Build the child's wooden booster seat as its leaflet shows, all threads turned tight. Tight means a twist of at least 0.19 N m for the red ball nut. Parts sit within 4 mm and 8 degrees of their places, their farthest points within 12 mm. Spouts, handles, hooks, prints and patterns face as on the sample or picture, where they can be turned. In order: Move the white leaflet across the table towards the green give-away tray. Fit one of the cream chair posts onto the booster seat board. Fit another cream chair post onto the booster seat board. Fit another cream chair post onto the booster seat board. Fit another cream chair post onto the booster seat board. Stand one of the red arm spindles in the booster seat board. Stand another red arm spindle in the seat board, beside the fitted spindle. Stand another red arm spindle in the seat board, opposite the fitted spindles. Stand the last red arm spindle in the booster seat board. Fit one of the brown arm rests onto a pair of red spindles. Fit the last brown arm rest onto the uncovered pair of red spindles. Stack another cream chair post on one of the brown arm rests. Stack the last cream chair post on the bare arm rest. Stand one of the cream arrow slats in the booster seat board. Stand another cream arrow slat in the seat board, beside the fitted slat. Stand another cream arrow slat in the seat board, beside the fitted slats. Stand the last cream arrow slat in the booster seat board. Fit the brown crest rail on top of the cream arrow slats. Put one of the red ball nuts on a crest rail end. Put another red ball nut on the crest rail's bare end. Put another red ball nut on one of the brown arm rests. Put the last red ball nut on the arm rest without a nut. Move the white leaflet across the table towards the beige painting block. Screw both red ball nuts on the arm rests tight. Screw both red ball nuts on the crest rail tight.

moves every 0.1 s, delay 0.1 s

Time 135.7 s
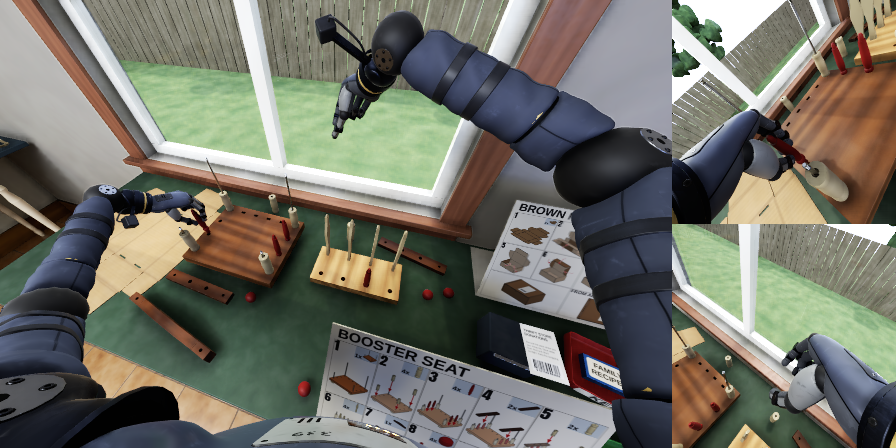C549 R500562380462592504501497600025t515519624i515574625m506543574r490540566l478539560e581541306 L389637376520597513427524435008t515466624i523440625m506445625r490457556l478458551e384593283 E507548

hold
L501500499500500502500
L501501499499500503500
L501501499499500503500
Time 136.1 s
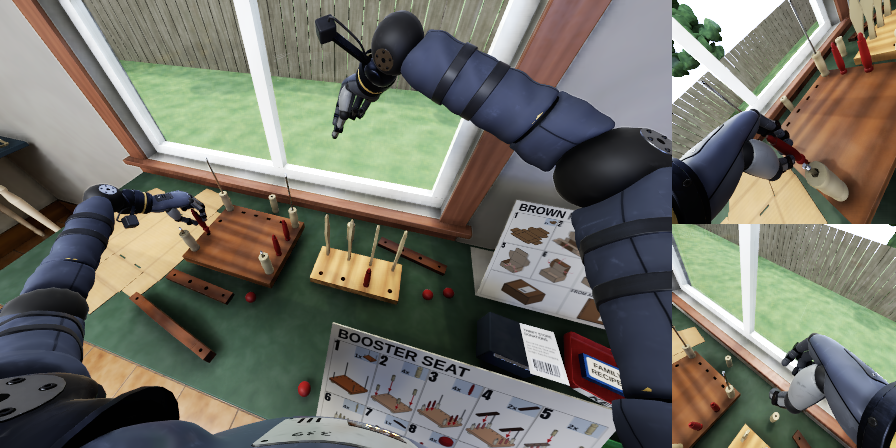C549 R500562380462592504501497600025t515519624i515574625m506543574r490540566l478539560e581541306 L389637376518598513427522435008t515466624i523440625m506445625r490457556l478458551e384593282 E507548

L501500500499500502500
L500503499
L500505500
L500506500
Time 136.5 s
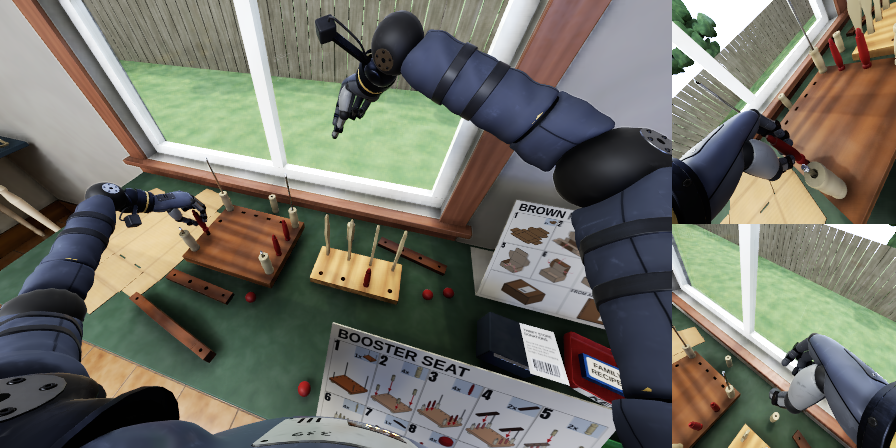C549 R500562380462592504501497600025t515519624i515574625m506543574r490540566l478539560e581541306 L389638376516598511426519435008t515466624i523440625m506445625r490457556l478458551e384593283 E507548

L500505500
L500504499500500501500
Lt500489497i499507498
Lt501488496i499508497m500504498
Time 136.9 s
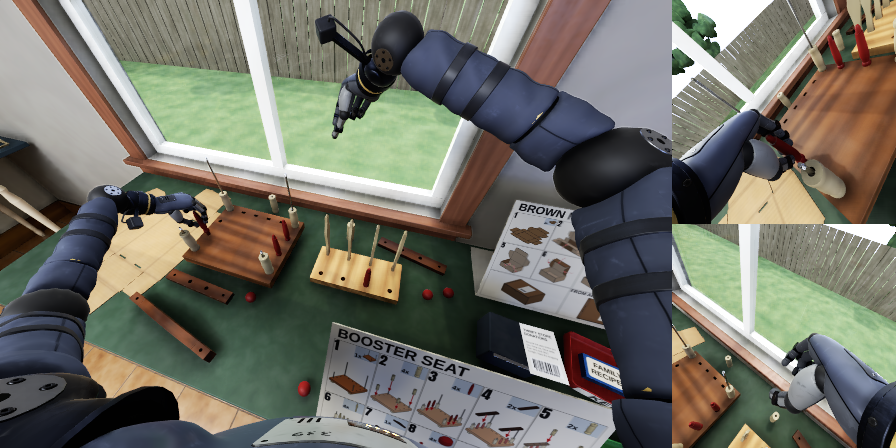C549 R500562380462592504501497600025t515519624i515574625m506543574r490540566l478539560e581541306 L389639376515598512426519435008t515466624i523440625m506445625r490457556l478458551e384594283 E507548

Lt501486496i499509497m500505498
L500504500
L500507500t501485495i498510497
L501511499
L501514499m500506497
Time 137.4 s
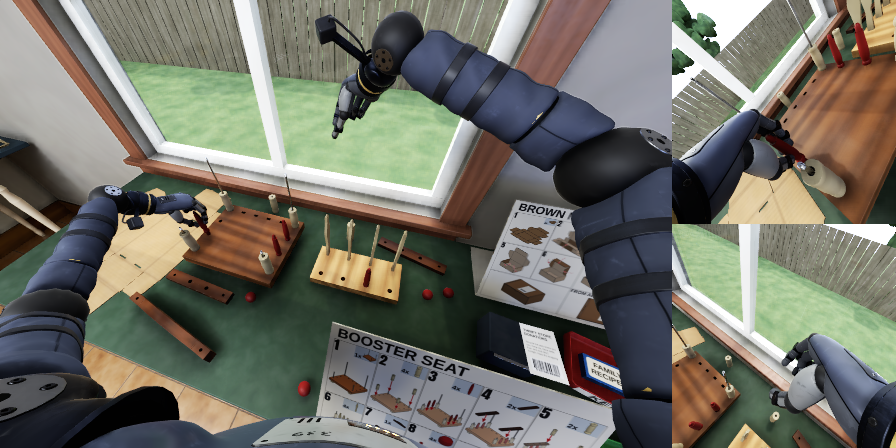C549 R500562380462592504501497600025t515519624i515574625m506543574r490540566l478539560e581541307 L388640376515598512426519435007t515465624i524440625m506445625r490457556l478458551e384594283 E507548

L500517499
L500519499
L500517499i497512495m500504499
L500516499t504488496i497513495m500500501
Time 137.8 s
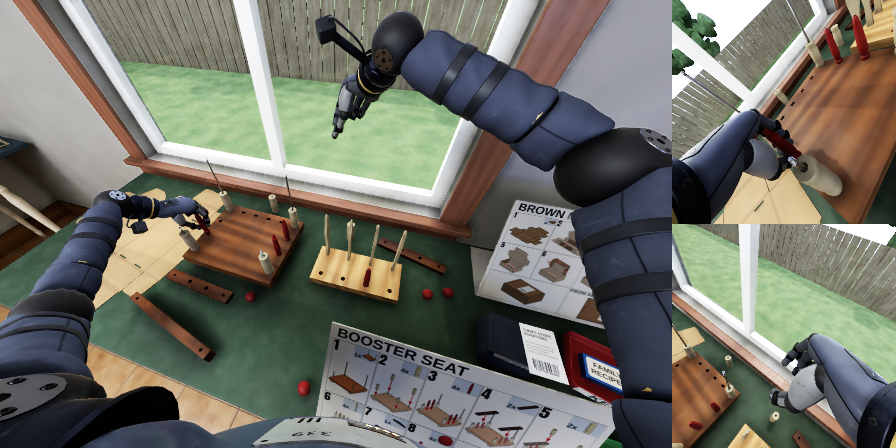C549 R500562380462592504501497600025t515519624i515574625m506543574r490540566l478539560e581541306 L389644376515598512426519435005t513463623i524439626m506448624r490457556l478458551e386595283 E507548

L500514499
L500514499
L500516499t506490497i498513495m500499500
Lt505488496i499508497m500504497
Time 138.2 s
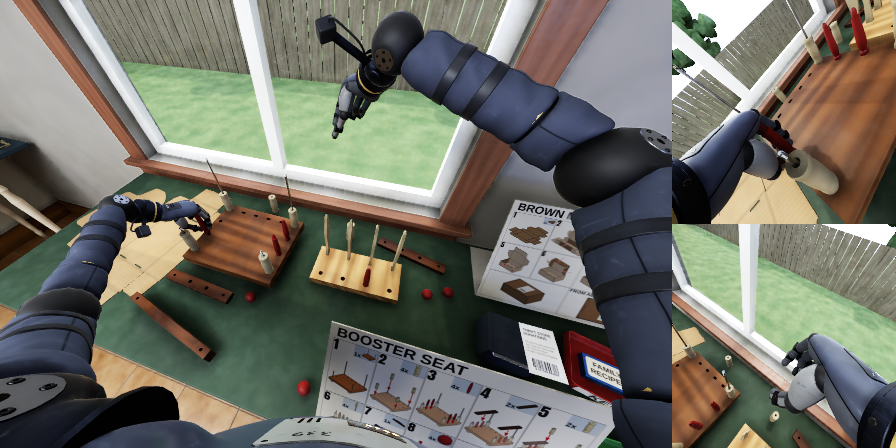C548 R500562381462592504501496600025t515519624i515574625m506543574r490540566l478539560e580541307 L388647377515598513427520435002t512462622i523440625m506449624r490457556l478458551e387596285 E507548

L500515499
L500514499
hold
hold
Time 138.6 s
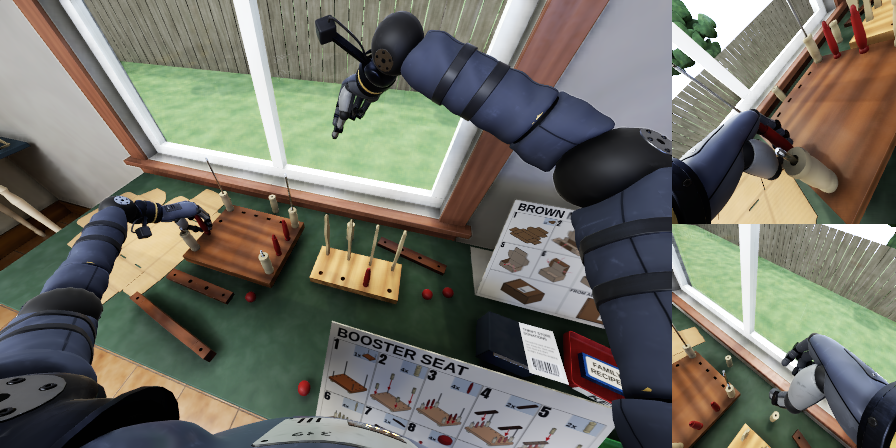C548 R500562381462592504501496600025t515519624i515574625m506543574r490540566l478539560e580541307 L388647377515598513427520435001t512461622i524439625m506451622r490457556l478458551e387596285 E507548

L500517500
L500521500
L500522500
L500521500
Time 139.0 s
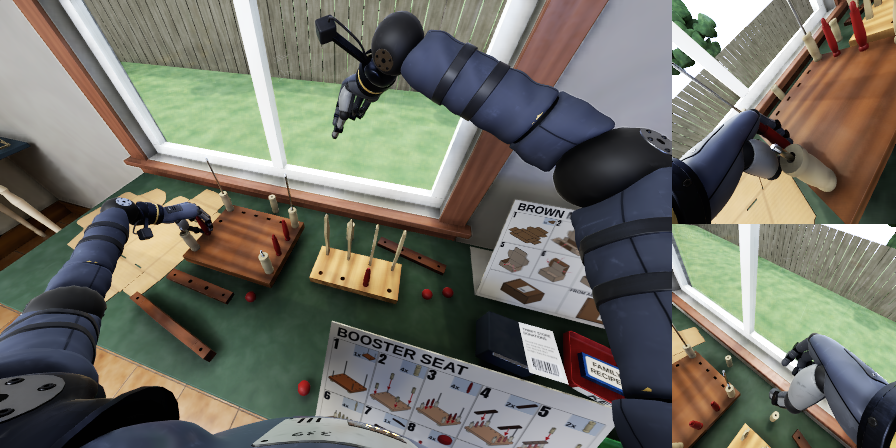C548 R500562381462592504501496600025t515519624i515574625m506543574r490540566l478539560e580541307 L388649377515598513427520435001t513461622i524439625m506451622r490457556l478458551e388596286 E507548

L500518500
hold
hold
hold
L500518500
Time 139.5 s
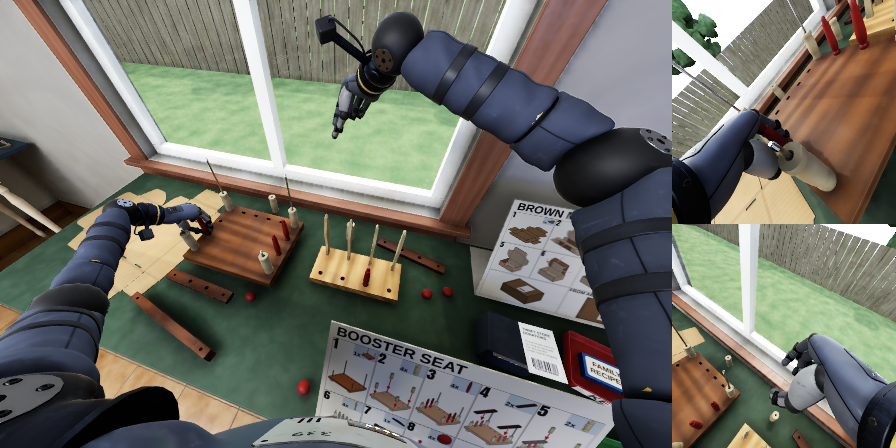C548 R500562381461592504501496600025t515519624i515574625m506543574r490540566l478539560e580541307 L388650378516598513427520435001t513461622i524439625m506451622r490457556l478458551e388596287 E507548

hold
L500518500
hold
hold
L500509500t502494498i499505499m500501500
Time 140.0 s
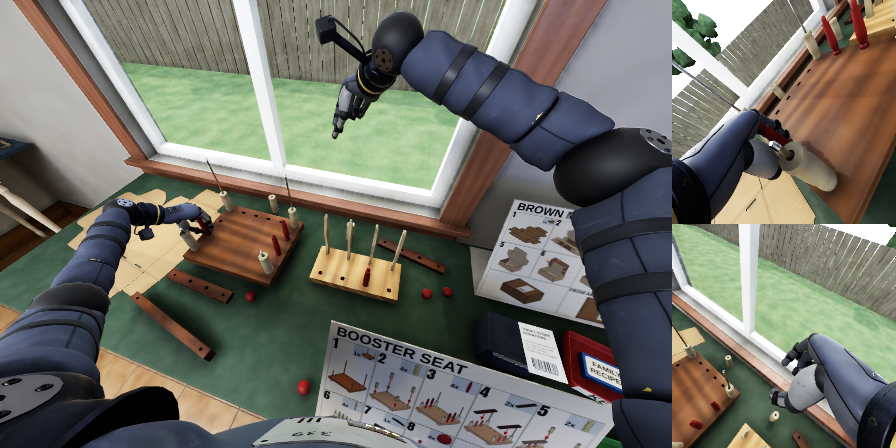C548 R500562381461592504501496600025t515519624i515574625m506543574r490540566l478539560e580541307 L387650378516598513427520435002t513461623i524439625m506451622r490457556l478458551e388596288 E507548

L500501500t499500500i500501500m500501500
L500500500t500502500i500499500m500498500
Lt500503500i500497500m500497500
Lt500503500i500496500m500495500
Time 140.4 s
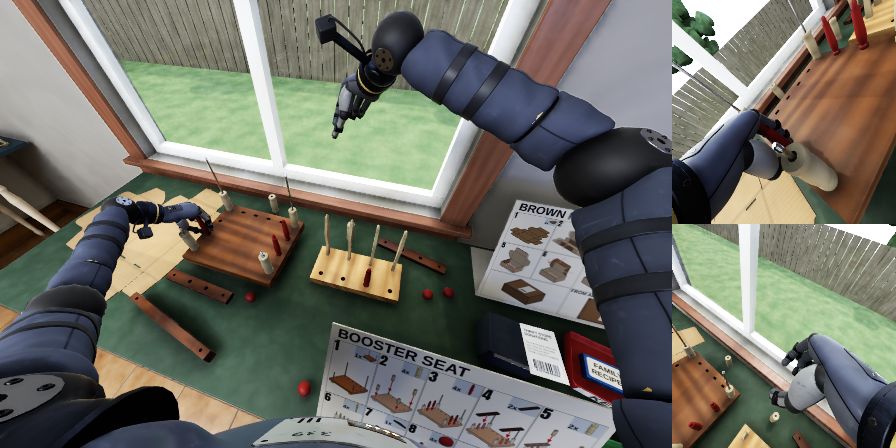C549 R500562380462592504501497600025t515519624i515574625m506543574r490540566l478539560e581541306 L388649376515598511426519435004t513463623i525438626m506451623r490457556l478458551e388596285 E507548

Lt501508500i500492499m501487501r500501502l500501501
Lt501508501i499495500m500486502r500500504l500502504
Li499499500m500488502r500501504l500501503
Lt501504501r501503504l501501505
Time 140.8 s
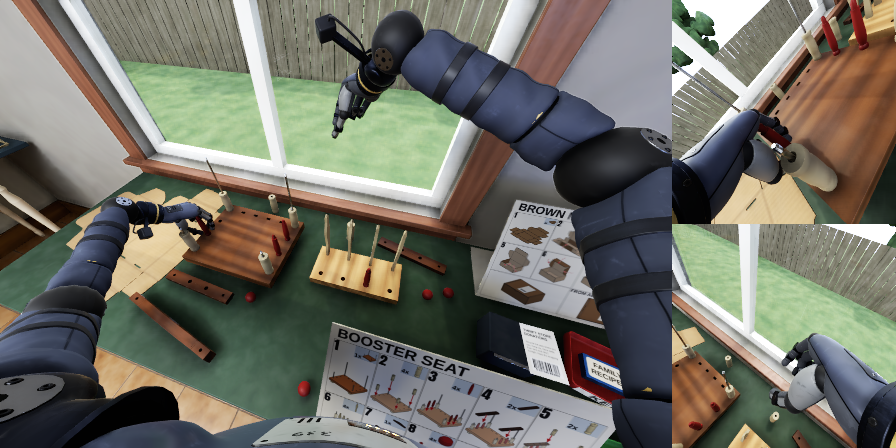C549 R500562380462592504501497600025t515519624i515574625m506543574r490540566l478539560e581541306 L388649377515598512426519435022t514471623i524430625m507437624r490458559l478460554e388596285 E507548

L500501500501499500500m500497501r500502504l501501504
Lt501496501i500504500m500503501r500501505l501501505
L500501499501500500500i500505500r500500504
Li500505500m500505500
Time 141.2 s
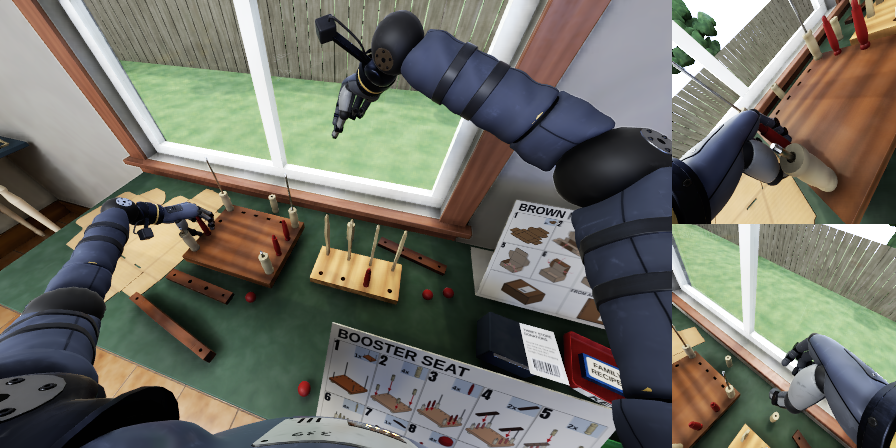C549 R500562380462592504501497600025t515519624i515574625m506543574r490540566l478539560e581541306 L388649377515598512427519435025t515473624i524433625m507433625r490460564l479461558e388596285 E507548

Lt500495500i500506500m500505500
Lt500495500i500506500m500505500
Lt500495500i500500499m500505500
Lt500495500m500506500
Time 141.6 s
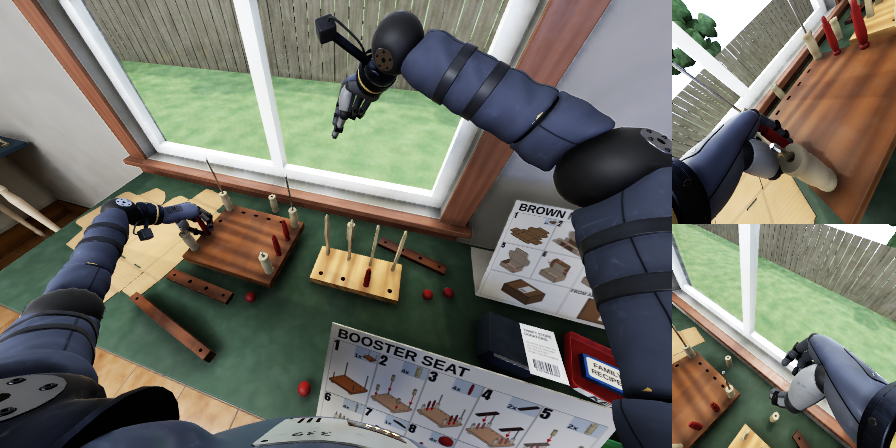C549 R500562380462592504501497600025t515519624i515574625m506543574r490540566l478539560e581541306 L388649376515598513427520435011t515466625i524438626m507441625r490460566l479461560e388597284 E507548

Lt500499500m500506500
L500501500m500506500
Lt500496499m500501499
Lt501489497i499504499m499502498r500500498l500500498
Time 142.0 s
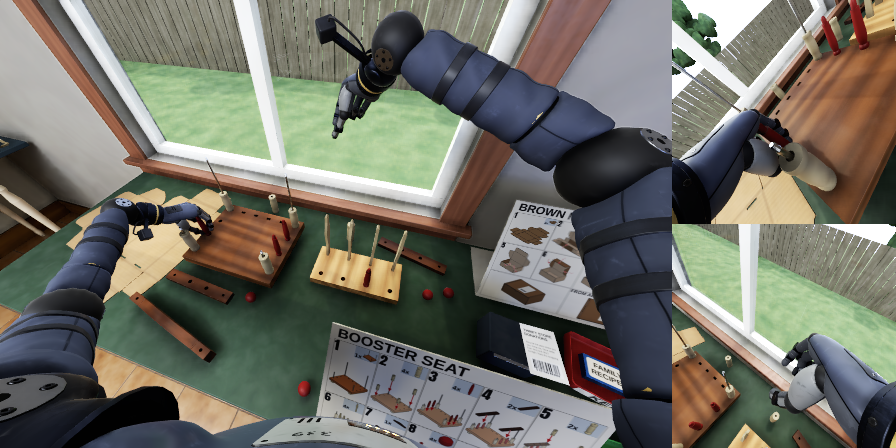C549 R500562380462592504501497600025t515519624i515574625m506543574r490540566l478539560e581541306 L388649376515598513427520435008t515464625i524436625m507448626r490460566l479461560e388597284 E507548

Lt502484494i499507498m499504496r500500497l501500497
Lt502483494i499508498m499505497
L501502501t502485494r500500497l501499497
Lt502486495r500500497
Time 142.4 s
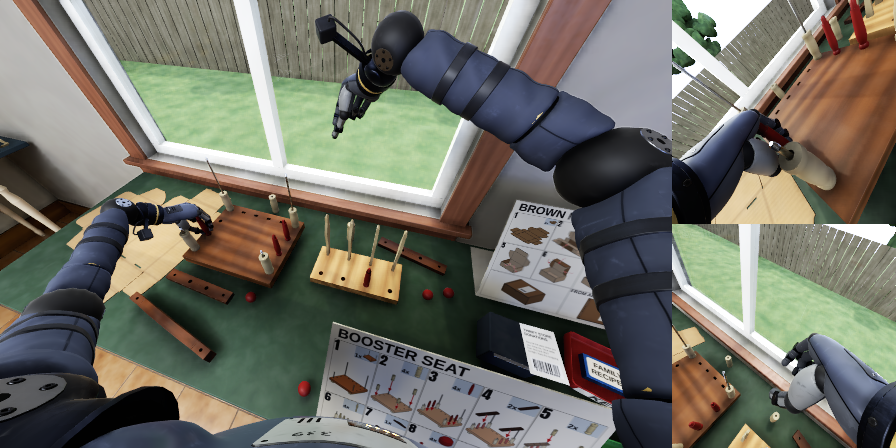C549 R500562380462592504501497600025t515519624i515574625m506543574r490540566l478539560e581541306 L388650376515598513427520435002t515461624i524437625m506451622r490460563l479461557e388597285 E507548

L501502501l500500498
L500503502r500500497l500500498
Li498508498l500500498
Lr500499497l500499498
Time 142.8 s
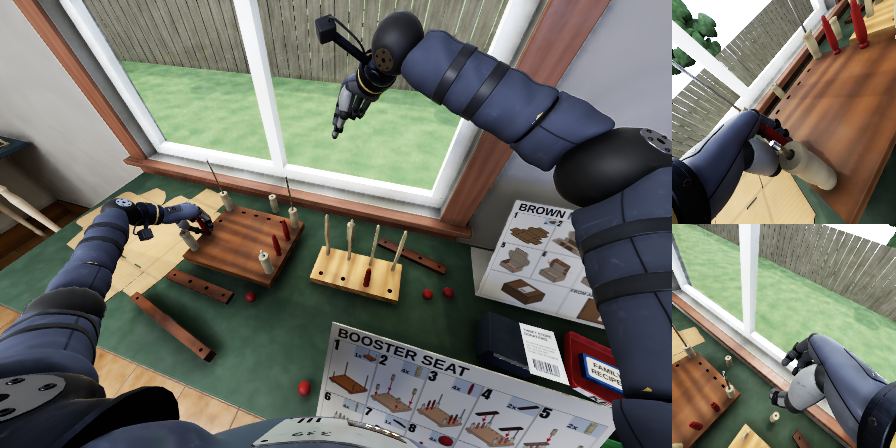C549 R500562380462592504501497600025t515519624i515574625m506543574r490540566l478539560e581541307 L388650377515598513427520435002t515461624i524437625m506451622r490460559l479460554e388596285 E507548

L501502501l500499498
L501501500t502489496i499506498m500501500
Lt501496499i500502499r500500501l500501500
L501501501t500501500i500499500m500499500r500501501l500501501
Lt500502500i500498500m500497500
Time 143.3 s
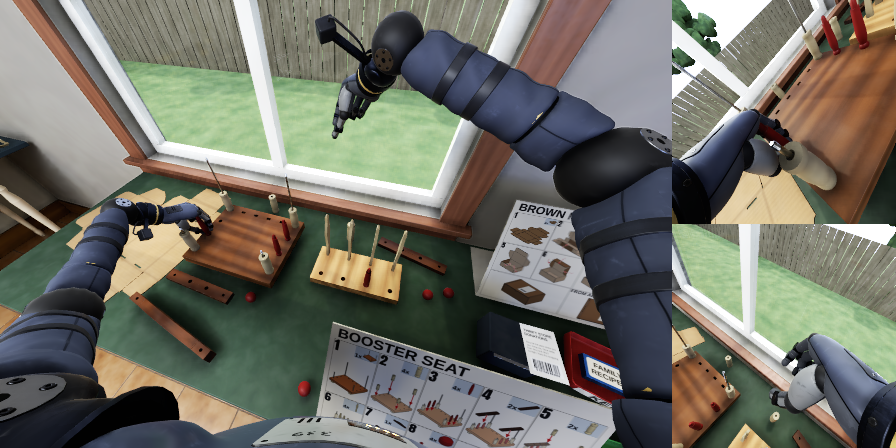C549 R500562380462592504501497600025t515519624i515574625m506543574r490540566l478539560e581541306 L388649376515598513427520435004t514462624i524436625m506451622r491460558l478460553e388596285 E507548

Lt500503500i500497500m500496500
Lt500504500i500495500m500495500
Lt501512500i500491500m500485502r500500502l500500503
Lt501510500i500495500m500485502r500499505
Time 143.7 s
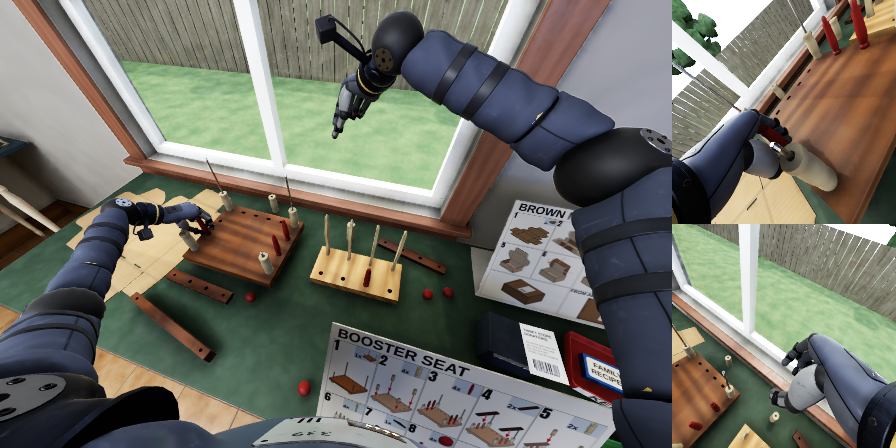C549 R500562380462592504501497600025t515519624i515574625m506543574r490540566l478539560e581541306 L388649377515598513427520435012t514466624i524432625m506447622r491460559l478460553e388596285 E507548

Li500499500m501488502
Li500503500r500500504l501500502
Lm501498501
Lr499500502l500500502
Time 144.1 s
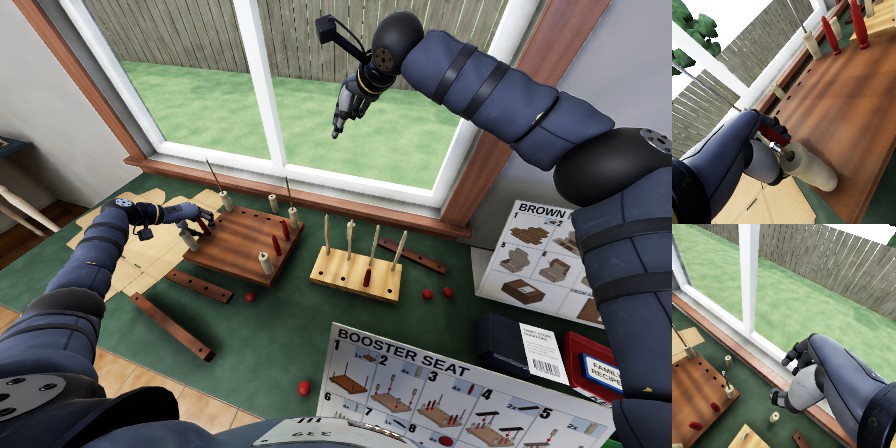C549 R500562380462592504501497600025t515519624i515574625m506543574r490540566l478539560e581541306 L388649377515598513427520435029t515475624i524430625m507432625r491460564l479461557e388597285 E507548

Ll500500502
Lm500499500r500500501
Lr500500501
hold
Ll500500501
Lt500496500i500504500m500504500
L501501499t500495500i500505500m500505500
Li500505500
L500501500t500496500i500505500m500505500
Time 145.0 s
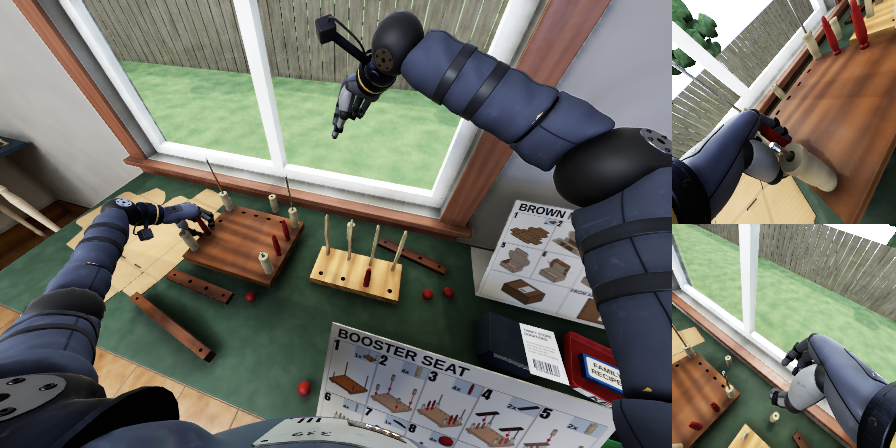C549 R500562380462592504501497600025t515519624i515574625m506543574r490540566l478539560e581541306 L388649376515598513427520435024t515472624i524434625m507434625r490460566l478461560e388597284 E507548

Lt500496500i500505500m500505500e498497500
Lt500496500i500505500m500505500
Lt500496500i500501500m500505500
Lt500496500m500505500
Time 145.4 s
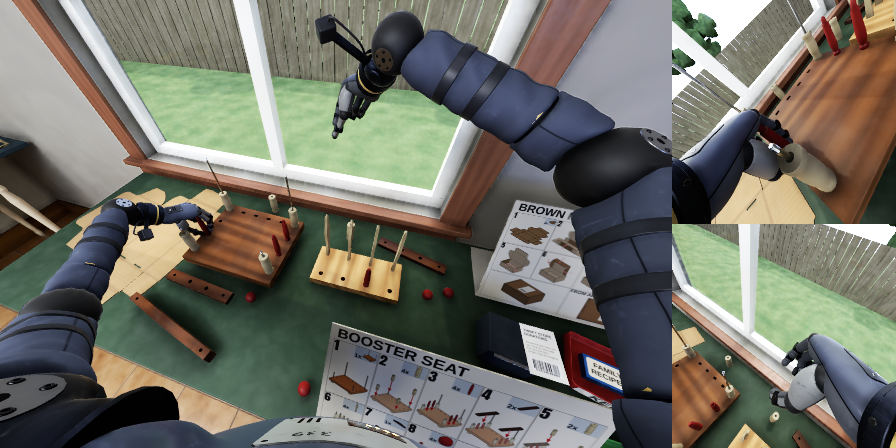C549 R500562380462592504501497600025t515519624i515574625m506543574r490540566l478539560e581541306 L388649376515598513427520435014t515467624i524438626m507440625r490460566l478461560e387596284 E507548

Lt500496500m500505500
Lt500495500m500505500
Lt500501500m500505500
Lt500495498i499505499m499502499r500500499l501500499
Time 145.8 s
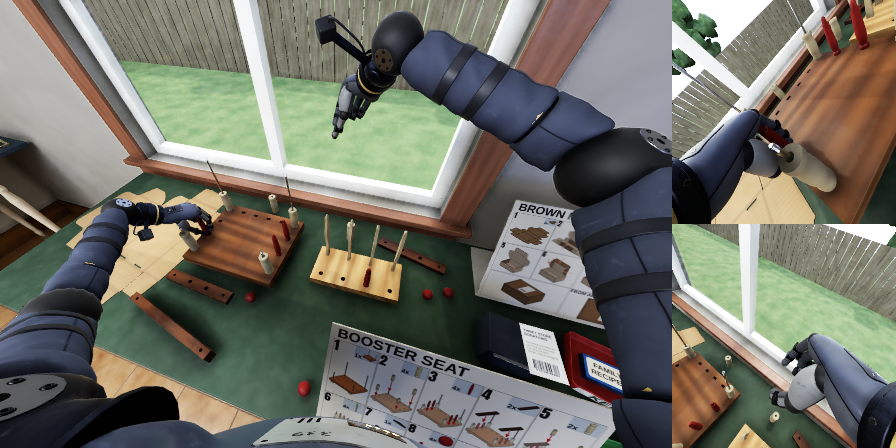C549 R500562380462592504501497600025t515519624i515574625m506543574r490540566l478539560e581541306 L388649376515598513427520435008t515464625i524437626m507446625r490460566l478461560e387596284 E507548

Lt501489496i499508498m499503498r500500497l501500498
Lt502483494i498510497m499504497l501500497
Lt502485495m500504497r500500497
L499502501t502485495i498510497m500503498r500500497l501500497
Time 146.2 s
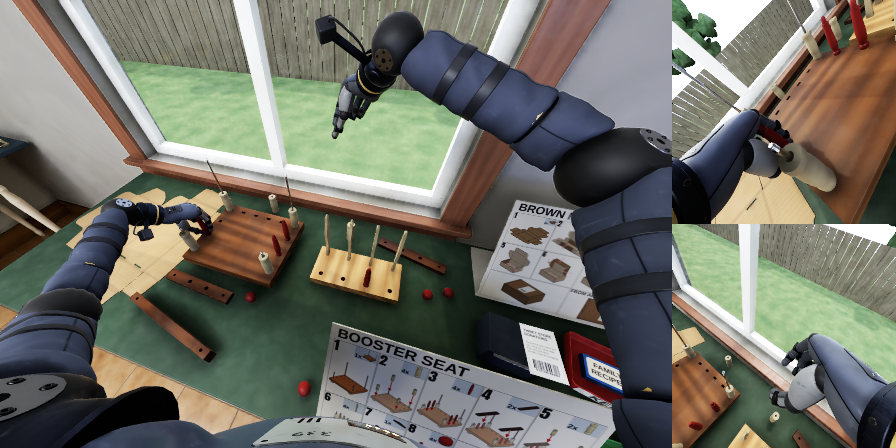C549 R500562380462592504501497600025t515519624i515574625m506543574r490540566l478539560e581541306 L388650376515598513427520435003t515462624i524439626m506451623r490460564l479461557e387596284 E507548

Lr500500497
L499502502r500500497l500500498
Lr500500497l500500498
L500503502
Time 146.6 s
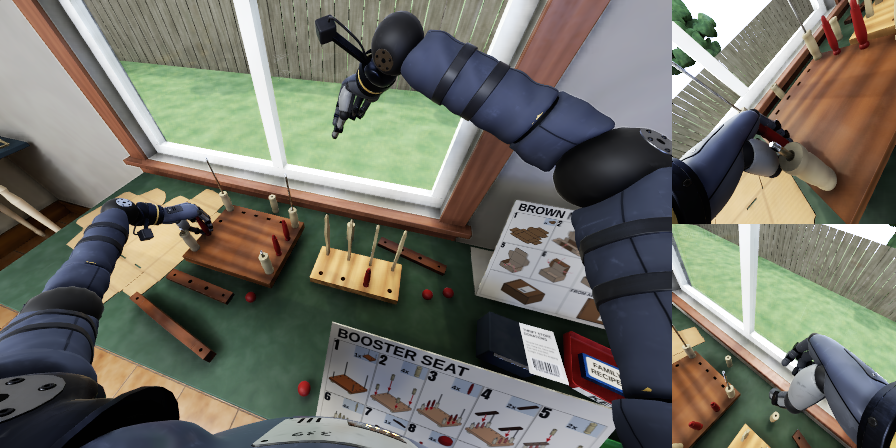C549 R500562380462592504501497600025t515519624i515574625m506543574r490540566l478539560e581541307 L388650377515598513427520435002t515462624i524438626m506452622r490460559l479460554e387596285 E507548

Lr500499497l500499498
L500502501
L500501500t501489497i499508498
Lt500496499i500503499r500500501l500501500
Lt500501500i500499500m500499500l500501501
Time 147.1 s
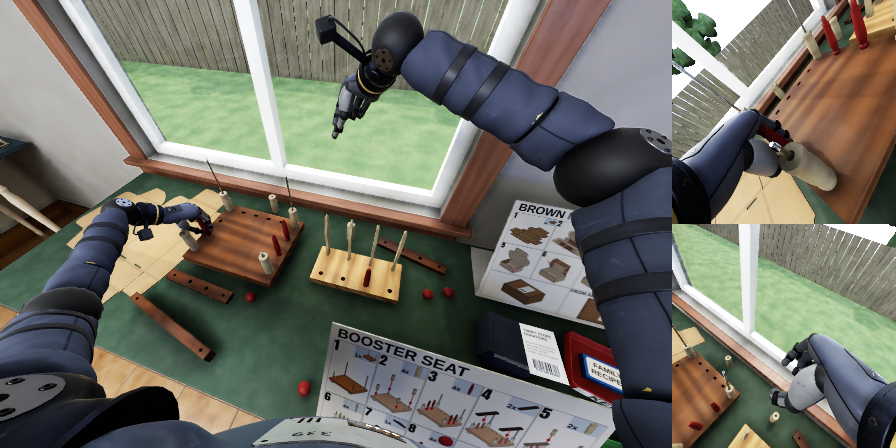C549 R500562380462592504501497600025t515519624i515574625m506543574r490540566l478539560e581541306 L388650376515598513427520435003t515463624i525438626m506452622r490459558l478460552e387596285 E507548

Lt500502500i499498500m500497500r500501501
Lt500503500i499497500m500496501
Lt500504500i500496500m500495501
Lt500510500i500491499m500485502r500500502l500500503
L501501500i500495499m500485502l501500504
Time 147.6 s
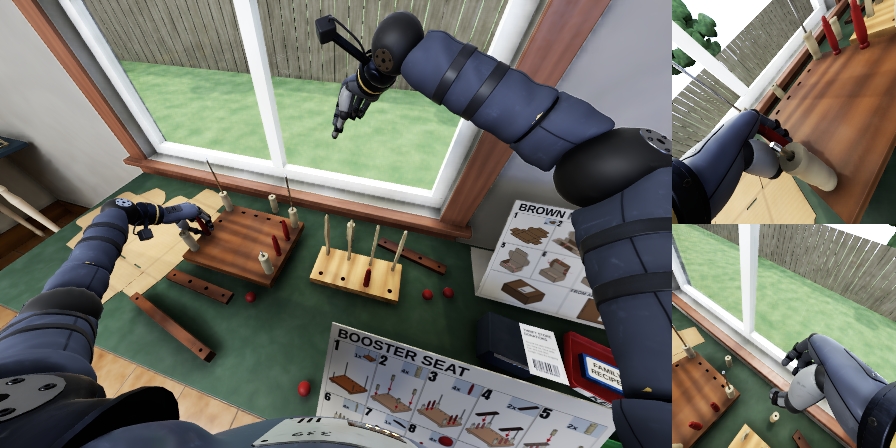C549 R500562380462592504501497600025t515519624i515574625m506543574r490540566l478539560e581541306 L388650377515598513427520435011t515467624i524434626m506447623r490460559l478460553e387596285 E507548

Lt500507500i500498500m500487502r500499505l501501503
Lr500500504l501501503
Li500502500r500499503l500500502
Lr500500502l500500502
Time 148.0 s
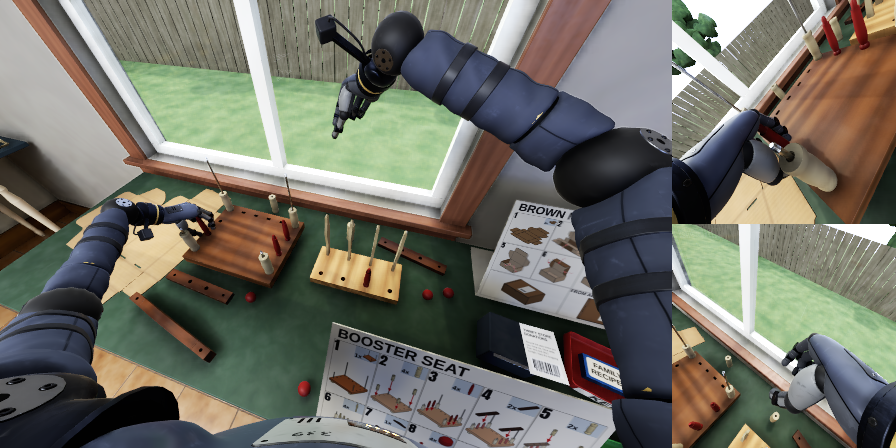C549 R500562380462592504501497600025t515519624i515574625m506543574r490540566l478539560e581541306 L388650377515598513427520435028t515475624i524430626m506432625r490460563l479461557e387596284 E507548

Lr500500502
Ll500500501
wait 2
R500492500 L498491499
R500483500 L497479498t500501500i500499500m500499500
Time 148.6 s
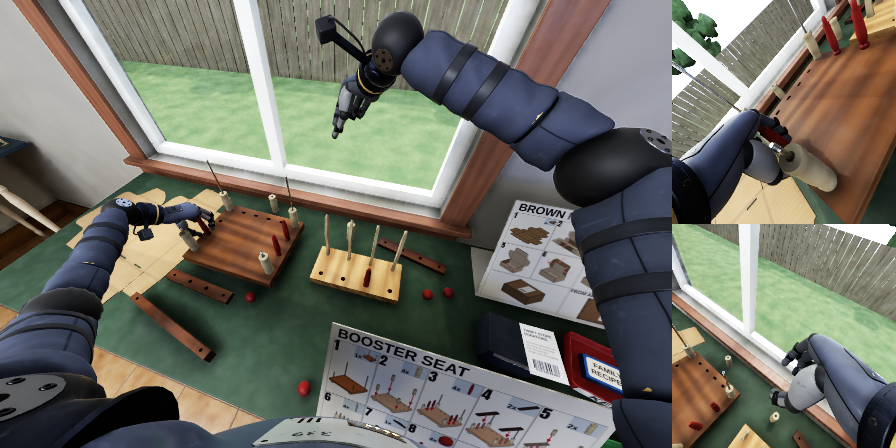C549 R500562380462592504501497600025t515519624i515574625m506543574r490540566l478539560e581541306 L388649376515598513427520435029t515475624i524431625m506432625r490460566l479461559e387596284 E507548

R500474500 L497465500
R500469499 L499455503
R500474499 L502449510
R500482500 L505449515500501499500
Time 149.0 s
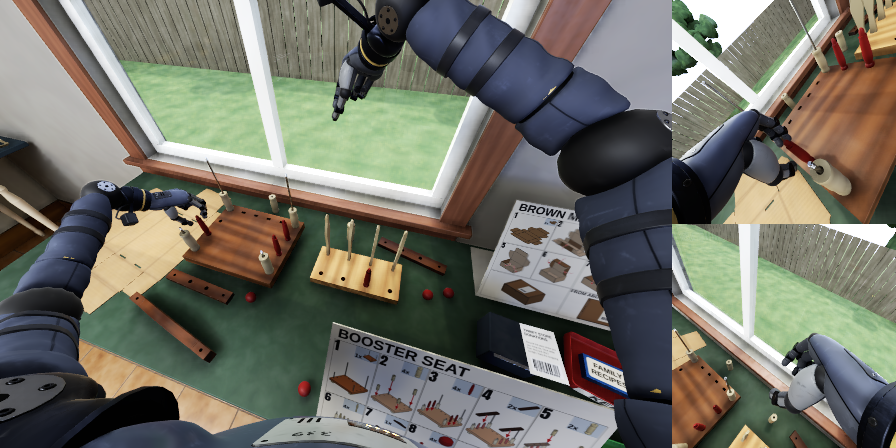C549 R500550380462592504501497600025t515519624i515574625m506543574r490540566l478539560e579536306 L387633377515598513427520435030t514476624i524431625m506431625r490460566l479461559e383592283 E507548

R501492501 L507449518
L509449518500501500500
R500500500 L514449515
L520451511
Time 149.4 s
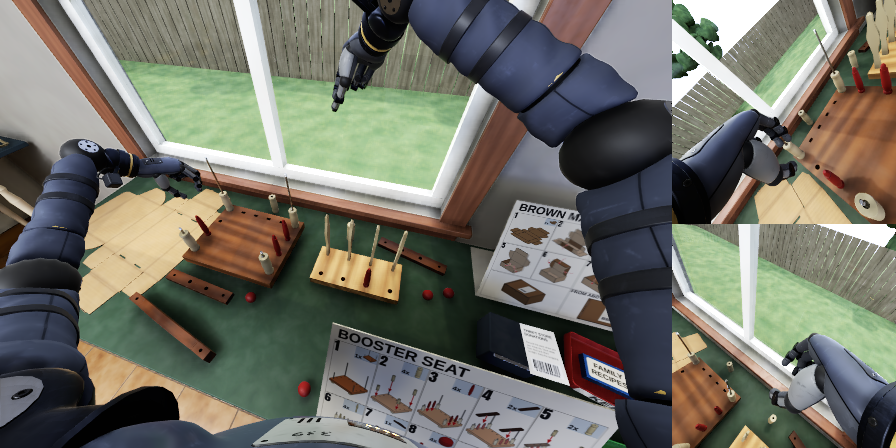C549 R500547380462592504501497600025t515519624i515574625m506543574r490540566l478539560e577533306 L392607385516598513426520436030t514476624i524430625m506431625r490460566l479461559e385581292 E507548

L529457505501501500500e501489507
L539466499e499497501
L546476493500501499500e498503496
L550486488
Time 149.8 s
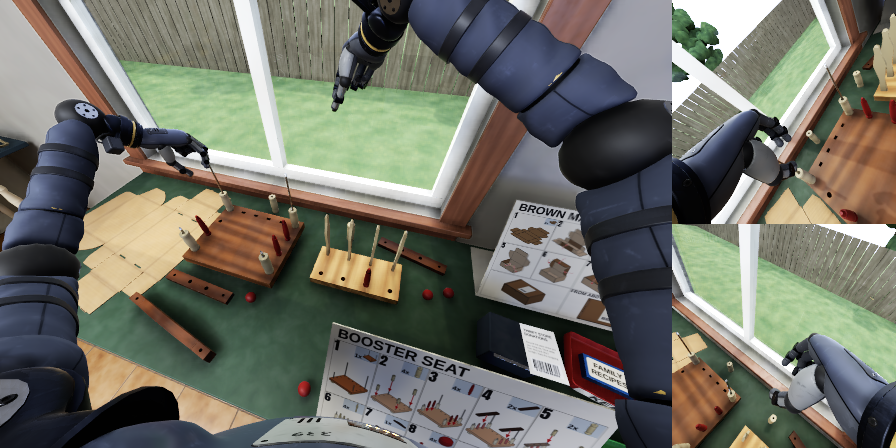C549 R500547381462592504501497600025t515519624i515574625m506543574r490540566l478539560e577533306 L408592386516598513425520437030t514476624i524430625m506431625r490460566l479461559e385579294 E507548

L551492484
L552496482500501499500
L552498482
L552498483
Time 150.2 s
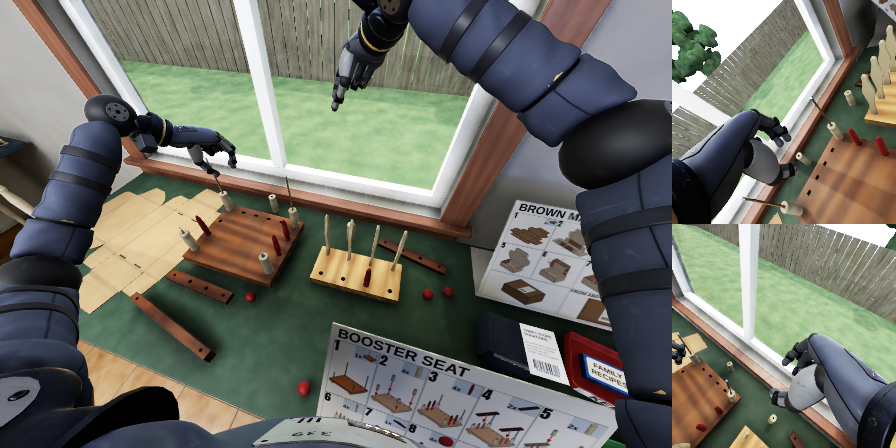C549 R500547381462592504501497600025t515519624i515574625m506543574r490540566l478539560e577533306 L431590378516598513425521438030t514476624i524430625m506431625r490460566l479461559e385583291 E507548

L552498483500501500500
L552498483
L552498482500501499500
L552497482
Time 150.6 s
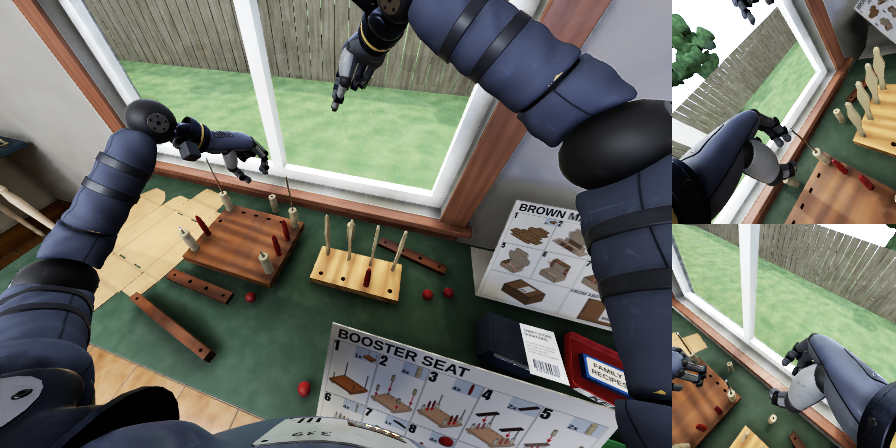C549 R500547381462592504501497600025t515519624i515574625m506543574r490540566l478539560e577533306 L454589370516598513424521438030t514476624i524430625m506431625r490460566l479461559e389587294 E507548

L552497482
L552497483501501500500
L552498483
L551498483500501499500
